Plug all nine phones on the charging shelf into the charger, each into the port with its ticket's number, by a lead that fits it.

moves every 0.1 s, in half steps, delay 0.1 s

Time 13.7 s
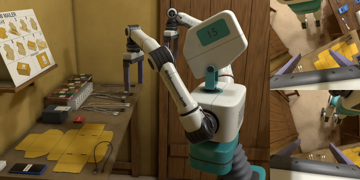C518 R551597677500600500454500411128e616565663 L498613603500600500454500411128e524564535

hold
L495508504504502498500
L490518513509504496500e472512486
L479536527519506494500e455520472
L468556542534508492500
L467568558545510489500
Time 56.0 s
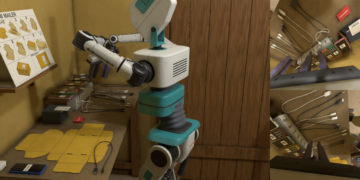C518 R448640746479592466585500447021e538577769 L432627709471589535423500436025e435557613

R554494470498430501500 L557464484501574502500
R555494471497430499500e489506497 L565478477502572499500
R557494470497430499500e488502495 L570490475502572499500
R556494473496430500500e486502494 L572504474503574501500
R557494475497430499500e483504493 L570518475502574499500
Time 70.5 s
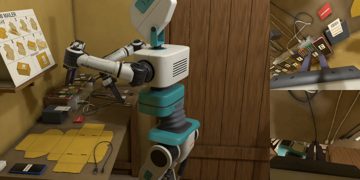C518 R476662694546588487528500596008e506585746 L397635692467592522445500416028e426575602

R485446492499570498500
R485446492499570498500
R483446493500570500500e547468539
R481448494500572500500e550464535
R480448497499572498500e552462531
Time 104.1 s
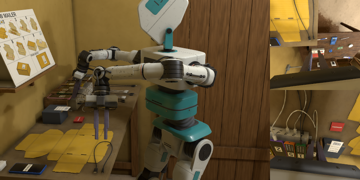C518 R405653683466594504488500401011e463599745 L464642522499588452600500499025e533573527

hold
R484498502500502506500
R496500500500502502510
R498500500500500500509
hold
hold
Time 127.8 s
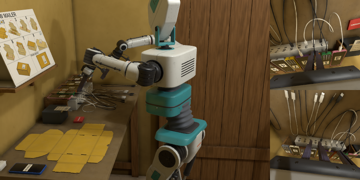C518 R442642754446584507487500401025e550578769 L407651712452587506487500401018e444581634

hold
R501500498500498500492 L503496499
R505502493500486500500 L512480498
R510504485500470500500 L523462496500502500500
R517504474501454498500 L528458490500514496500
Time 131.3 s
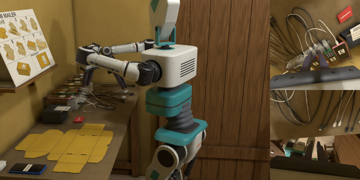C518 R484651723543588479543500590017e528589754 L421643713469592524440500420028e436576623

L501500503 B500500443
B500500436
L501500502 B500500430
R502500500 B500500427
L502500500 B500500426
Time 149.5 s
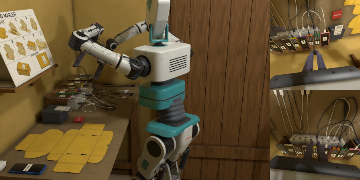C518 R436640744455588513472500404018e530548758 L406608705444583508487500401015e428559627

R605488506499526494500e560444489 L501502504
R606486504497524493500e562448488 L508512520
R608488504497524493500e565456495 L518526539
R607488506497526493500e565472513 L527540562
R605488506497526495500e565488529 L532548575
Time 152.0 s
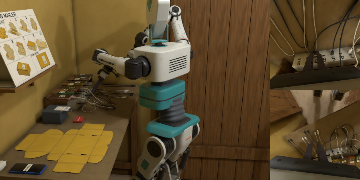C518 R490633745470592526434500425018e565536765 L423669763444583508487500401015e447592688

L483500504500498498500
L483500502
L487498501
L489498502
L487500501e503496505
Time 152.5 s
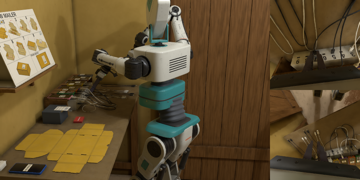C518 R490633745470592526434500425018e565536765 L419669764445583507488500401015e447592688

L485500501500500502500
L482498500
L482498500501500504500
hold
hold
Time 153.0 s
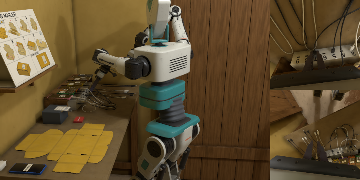C518 R490633745470592526434500425018e565536765 L418669764445583507487500401015e447592688

L473498500
L463498500501498506500
L457496498502498509500
L455496498502498511500
hold
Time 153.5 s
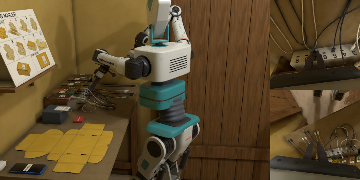C518 R491633745470592526434499425018e565536765 L417669765445583508486500401015e447592688

L457494498
hold
hold
L478498499501498506500
L494500499501498502510
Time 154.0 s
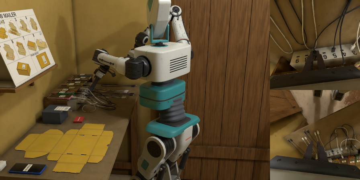C518 R491633745470592526434499425018e565536765 L417669765446584507487500401015e447592688

L498500500
L499500498500498502500
hold
R500500500500500498509 L502498500
L513482499
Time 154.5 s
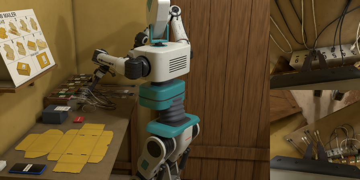C518 R490633745471592526434500425018e565536765 L417669764445583507488500401025e447592688

L525462498
L538440496
L546426494e505446495
L549420493
L545422494
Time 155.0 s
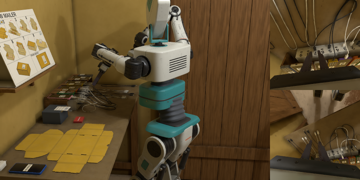C518 R490633745471592526434500425027e564536765 L428652763445583507487500401025e448581686

L528438496
L513458499
L502478500
hold
hold
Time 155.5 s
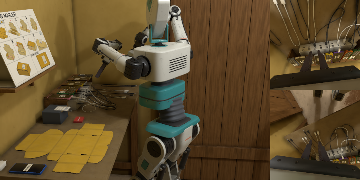C518 R490633745471592526434500425027e564536765 L431642763445583507488500401025e449576686

hold
B500500495
B500500480
R502500502 L502500500 B500500463
R504500503500502502500 L504500503 B500500454
L504500503 B500500457
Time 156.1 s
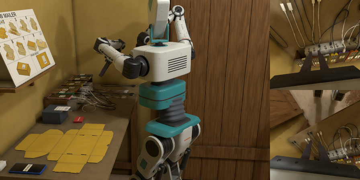C518 R500633751474592529425500434027e574536763 L444642775446583513476500403025e452576695

R500500500500500500500 B500500470
hold
R496500498 L496500498
L496500498
R500500500
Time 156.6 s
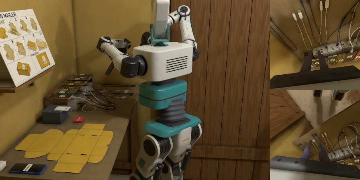C518 R503633752475592530423500436027e579536761 L447642778447583515473500404025e454576700

hold
hold
hold
R502500494500484500500 L504488498500514500500
R507500487500468500500 L508476497500530502500
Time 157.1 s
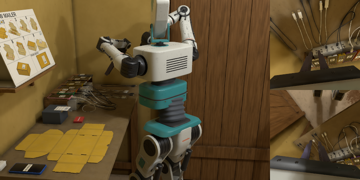C518 R503633752473592528429500430027e581536762 L448640778448583519466500406025e452575699

R512500477500450500500 L513462493502548502500
R514502471500434500500 L517450491502562500500
R516502469498428498500e559544539 L521446490500568500500e441466431
R517502467498428498500 L525448490500570502500e447474430
R519502467500428498500 L527452484502570502500e448486428
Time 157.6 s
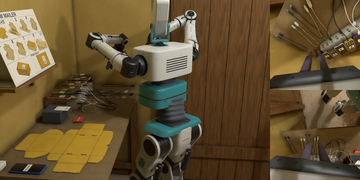C518 R507633744463592508477500403027e595547772 L453628776464582545422500438025e437567682

R521502468500426498500 L530460478502568500500
R521500468500426498500 L534470473502568500500
R523502468500426498500 L541484467500570500500
R523502468500426500500e511536519 L541500465502572500500
R522502470500426500500e501528514 L539518467502570500500
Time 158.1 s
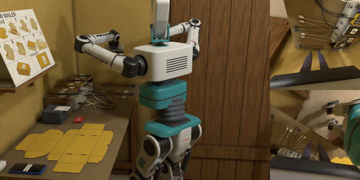C518 R513633735467593483546500411027e602560779 L463621768500580559400500500025e423572664

R522504472502426498500e487526517 L532532470502570500500
R518506479502426498500e472524518 L528542476502572498500
R504506496500426500500e463520517 L524550480502572498500
R493506511500426500500 L522556480502570500500
R488504519502426500500 L522558480502570500500
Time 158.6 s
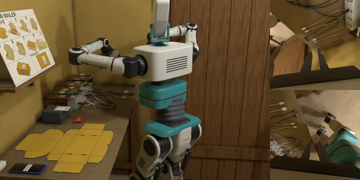C518 R516635733489593465595500469027e594567784 L471635760541579545426500567025e418588659

R486502523502426500500e437514509 L520560479502572498500
R486502525502426500500e435510505 L516558479502572498500
R486500525500426500500e434512503 L516558477502570498500
R486502527500426502500e434508497 L516558475502570498500
R486502527502426502500e436506493 L512560475502570500500
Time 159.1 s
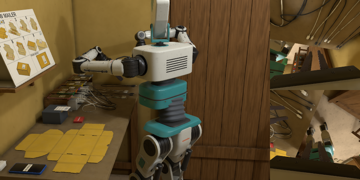C518 R512635739512593466595500532027e576570785 L475649754562577513479500598025e423602671

R486502529502428502500e439508491 L510556477502568500500
R486502529502428502500e441508489 L508552477500564498500
R486502529502428502500e445506488 L505542482500548500500
R486502527502432502500e453504486 L503526490500532500500
R488500521500448502500e467504489 L500512494500516500500
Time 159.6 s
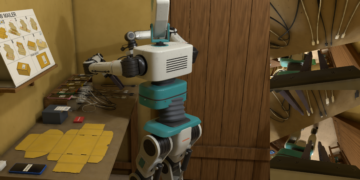C518 R508635747529594482553500585027e560573782 L477662749562576481530500596025e435607687

R491500515500466500500e479502492 L500504498
R495500508502482500500
hold
hold
hold
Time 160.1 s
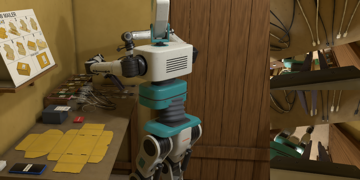C518 R507635749532594487538500593027e557573781 L477662749562576480531500595025e435607688

L502522498
L502542496
L502554496500502500500
L504556496
L504546498
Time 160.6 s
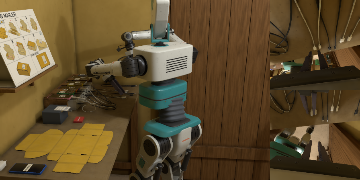C518 R507635749532594487538500592027e557573781 L478674748561576479532500595025e437613688

L500530500
L498518500
L498518500500498504476
hold
hold
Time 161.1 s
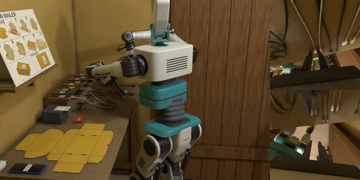C518 R507635749532594487538500592027e557573781 L478675748562576480532498595024e437614687

hold
hold
L498520498
hold
hold
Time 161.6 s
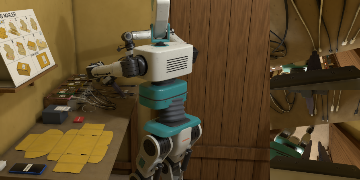C518 R507635749532594487538500592027e557573781 L478675748562576480532499595000e437614687

L498508500e498494502
L500498498
L508496497
L515496493500500500500
L511500491
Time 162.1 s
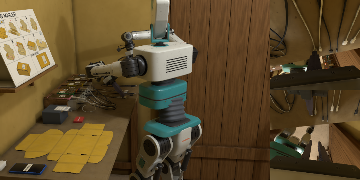C518 R507635749532594487538500592027e557573781 L480674747561576480532500595000e436613687

L501506490
L495506486
L493500481
L493486485
L494470498500500500527
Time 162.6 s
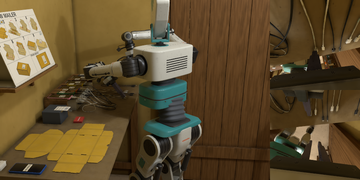C518 R507635749532594487538500592027e557573781 L479673744561576480532500595000e433613683

L493458509
L489460515
L493476511
L498492504
hold
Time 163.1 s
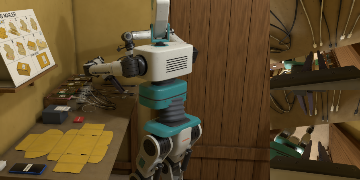C518 R507635749532594487538500592027e557573781 L477666746561576480532500595027e433610685

hold
hold
hold
L502486504
L501474508e503480512
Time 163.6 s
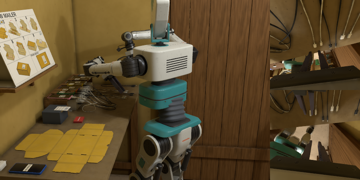C518 R507635749532594487538500592027e557573781 L478665746561576480532500595027e433609685

L502480506
hold
hold
hold
L500522498
L500542498
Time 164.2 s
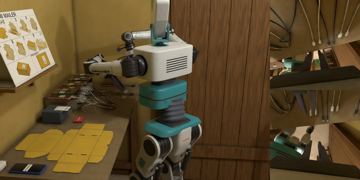C518 R507635749532594487538500592027e557573781 L478664747561576480532500595027e434608686

L500554498
L500556498
L500546498
L498532500
hold
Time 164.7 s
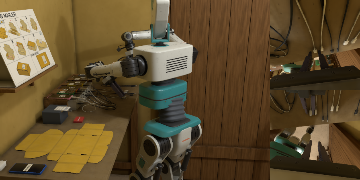C518 R507635749532594487538500592027e557573781 L478677747561576480532500595027e436615686

L500504500
L500504500500500502473
hold
hold
hold
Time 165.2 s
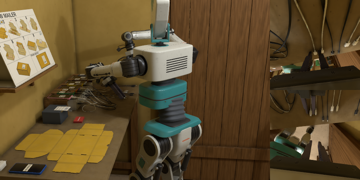C518 R507635749532594487538500592027e557573781 L478677747561577479532500595015e436615686

hold
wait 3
R484512505500498502500 L500480500
R463526509502496504500 L498454496e487474493
R445542512502496506500 L488438477e470466476
R433552513503494510500 L476440452e456472450
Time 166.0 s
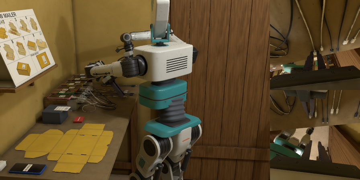C518 R502639750530595488536500593027e552576780 L477670746561577480532500595015e432610683

R429558514503492510500 L465460429e448484426
R428562516503492510500 L459482414498498498500e449494414
R435568515505492510500 L455494408e455498408
R445568512505494510500 L459498410498500498500e465498413
R461556509503496510500 L467498429
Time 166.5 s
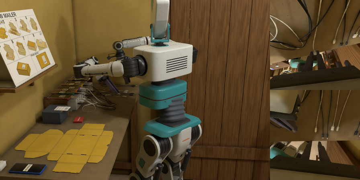C518 R483656754523597493530500595027e540585775 L466663725561577481530500595015e419608660

R477540506501496508500 L478500452
R490520503 L490500477
hold
R500500500
hold
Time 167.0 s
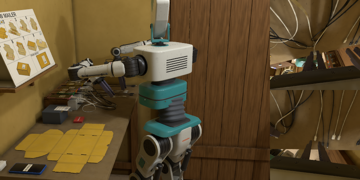C518 R479664755519598494528500596027e539588775 L462663716561576480531500595015e417608654

R500504502
R498520502500502500500
R498538502500506500500
R498552502
R496556500500504500500e492524495
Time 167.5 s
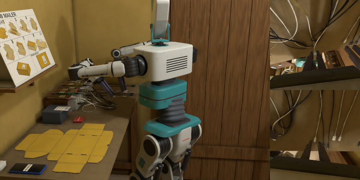C518 R478670756519598494530500595027e538592775 L462663716561576480531500595015e417608654

R498546500
R500530502
R500514500
R500504500
hold
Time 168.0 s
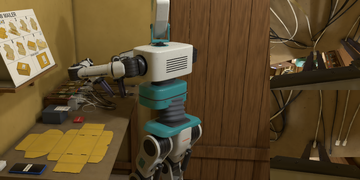C518 R478678756519598494532500595027e537595774 L462663716561576480531500595015e417608654

R500502500500500500473
hold
hold
hold
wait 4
R500476500500502500500 L500488504500486500500
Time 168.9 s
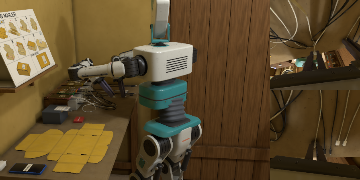C518 R478678756519598494532500595011e537595774 L462663716561576480531500595015e417608654

R500448500500510500500 L499476510500470500500
R498428502500532500500 L499464514500454500500
R497424508500556500500e517460509 L498456520500442500500e489480435
R497428508498568500500e519460510 L496450522500436498500e492472423
R495436508498572500500e521464510 L494446522500436498500
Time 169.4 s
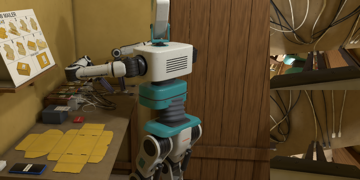C518 R477662757515598489559500581011e542586776 L462654720564577505491500600015e414603639

R493440509500574498500 L492446521500434498500
R493440511500574498500 L492448521500434500500
R495440510500574500500 L490448519500434500500
R495440510500574500500e528460506 L488448521500434498500
R493440511500574500500 L488448519500434498500
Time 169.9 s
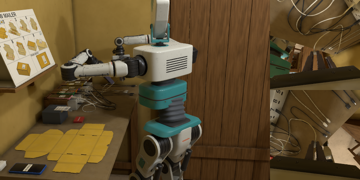C518 R476645760504598481597500522011e549577779 L460639726548576543434499575015e415596622

R493440511500574500500 L487448517500434498500
R493440511500574498500 L487448517500434498500
R493440513500572498500e523458494 L485450517500432498500e501462512
R493444517500574500500e525458494 L482454519500432500500
R492448521500574500500e523462492 L480458519498432500500
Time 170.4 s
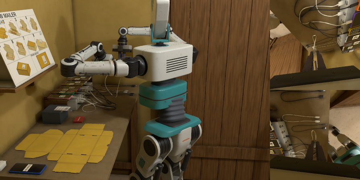C518 R474628763491598483588500453011e556566778 L456625730513576564402500520015e416587622

R492458529500574500500e517466491 L480466524498432498500
R489466537500574500500e513472491 L476472528500432498500
R488478547500574500500e507478491 L475480532500432500500
R488488555500574500500e501482490 L475488536500432500500
R487496561500574500500e495486490 L475494540502432500500
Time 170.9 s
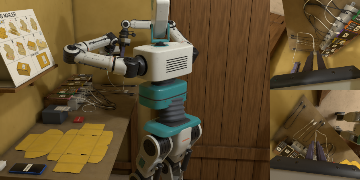C518 R471619773482598493536500407011e558559776 L450617738472576558410500457015e418574647

R487498563500574500500e489490489 L473498540502434500500
R487500563502574500500e485492489 L475500538500436500500
R487500559502568500500e481494488 L479500536500442500500
R492500546500552500500e481498490 L486500527502456500500e543478566
R496500530500536500500e487500493 L491502517502470500500e535474537
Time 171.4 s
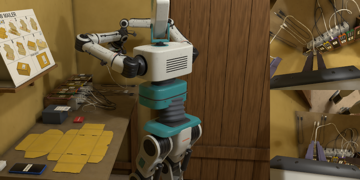C518 R468618790481598506470500405011e554557773 L443616749444576532449500414015e431566673

R497500514502518500500 L495500508502484500500e521482518
hold
hold
R500500500500500500500
B500500501
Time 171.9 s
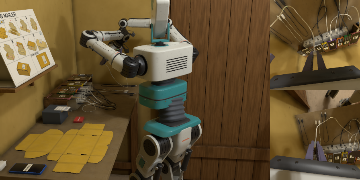C518 R468618793482598509459500409011e553557772 L442616750441576527459500409015e433564675

B500500509
B500500524
R498500498 L498500498 B500500541
L496500498 B500500554
R496500497 L496500497 B500500560
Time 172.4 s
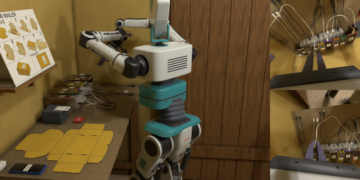C518 R456618785481598507467500406011e541557772 L435616740438576522467500406015e432564662

B500500560
B500500553
B500500541
B500500525
R503500503 L501500503
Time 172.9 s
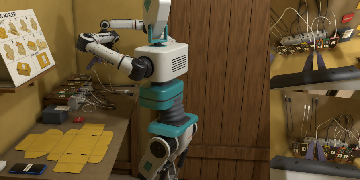C518 R433618764481598503487501401011e521557769 L421616716435576509487501401015e434564641

L503500503
hold
hold
hold
R506496511 L503518510
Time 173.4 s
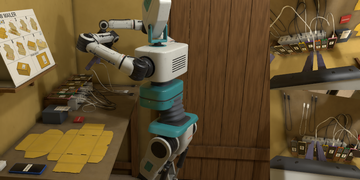C518 R434618765480598503486500401011e522557770 L422616717435576509487500401015e435564642

R516494526 L508540523
R523490535 L510562536
R525488540 L512576541
R530488544 L513582544500500500500
R532488549e532496521 L513584544e512538552
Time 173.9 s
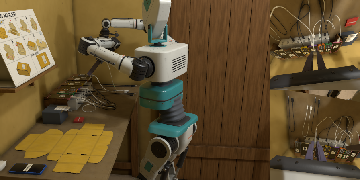C518 R439616773480598503487500401011e528557775 L424631725435576508487500401015e436573653

R535486552e533494519 L509584538500500500500
R535484552e531498519 L504582529
R533486552e529500518 L497580518
R532486549 L490576509
R528486543 L483570500
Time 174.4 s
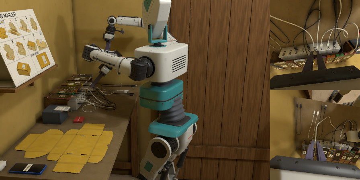C518 R449612787480598503487500401011e537556780 L425654733435576508488500401015e438585662

R524488537 L477564493
R520492531 L477550493
R515494523 L481534495
R508496512 L488518497
R501498503500498500500
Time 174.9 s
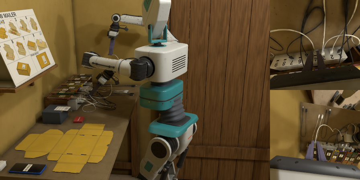C518 R454610796480598503486500401011e541557783 L420669732435576508487500401015e436592661

hold
hold
hold
hold
hold
